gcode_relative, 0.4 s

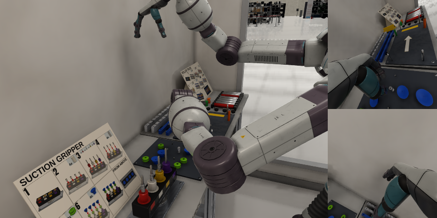R 837 -55 581, 0 0 -100, 100 0 0, 119, tips 21 -14 152, 30 130 154, 6 130 155. L 673 8 110, -1 1 -100, -64 77 1, 22, tips 22 -37 153, 34 -79 155, 9 -80 154. Base. Camera 261 1032 670, 40 -84 -36, -91 -42 -4

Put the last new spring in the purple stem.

T2 G91 G1 X0.3 Y-1.0 Z-13.7 A0.0 B-0.1 C-0.3 S21.8
